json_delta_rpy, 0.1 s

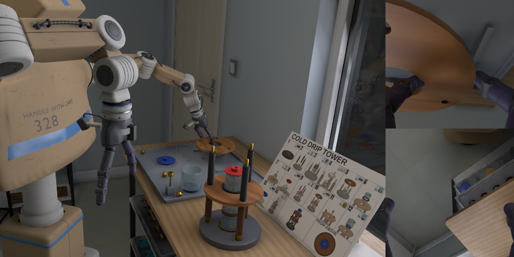R 365 -183 320, 0 0 -100, 0 100 0, 126, tips 0 -74 146, 0 74 147. L 347 745 87, 26 34 -90, -78 62 0, 53, tips 0 34 145, 0 -35 146. Base. Camera 694 -810 687, -25 91 -33, 96 27 5

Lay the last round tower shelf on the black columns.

{"left": {"position": {"x": 7.5, "y": -18.8, "z": 11.2}, "rotation": {"roll": -0.1, "pitch": 0.0, "yaw": -1.5}, "grip": 0.30}}
